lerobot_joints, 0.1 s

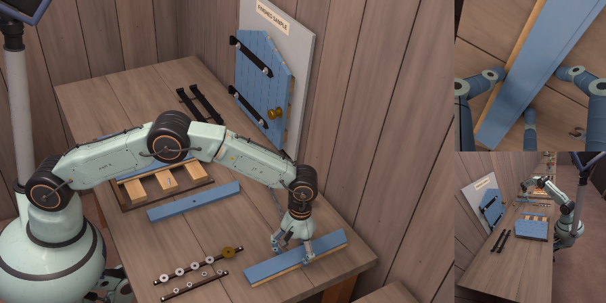R joints 34 47 59 2 64 -125, 519 -373 17, 0 -7 -100, -1 100 -7, 75, tips 0 -45 146, 40 23 146, -39 23 146. Torso joints 207. Base. Camera -30 -998 1070, 35 68 -65, 89 -45 2
{"j1.pos": 33.7, "j2.pos": 46.6, "j3.pos": 58.9, "j4.pos": 2.5, "j5.pos": 63.7, "j6.pos": -124.6, "grip.pos": 53, "thumb_x.pos": 0.0, "thumb_y.pos": -45.2, "thumb_z.pos": 146.5, "index_x.pos": 39.6, "index_y.pos": 23.0, "index_z.pos": 146.3, "middle_x.pos": -39.4, "middle_y.pos": 22.5, "middle_z.pos": 146.4, "t1.pos": 207.2, "forward.pos": 0.0, "left.pos": 0.0, "turn_left.pos": 0.0}

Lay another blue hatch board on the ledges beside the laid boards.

{"j1.pos": 33.7, "j2.pos": 46.6, "j3.pos": 58.9, "j4.pos": 2.4, "j5.pos": 63.7, "j6.pos": -124.5, "grip.pos": 37, "thumb_x.pos": 0.0, "thumb_y.pos": -34.0, "thumb_z.pos": 146.4, "index_x.pos": 30.2, "index_y.pos": 17.4, "index_z.pos": 146.3, "middle_x.pos": -29.7, "middle_y.pos": 16.7, "middle_z.pos": 146.4, "t1.pos": 207.1, "forward.pos": 0.0, "left.pos": 0.1, "turn_left.pos": 0.0}
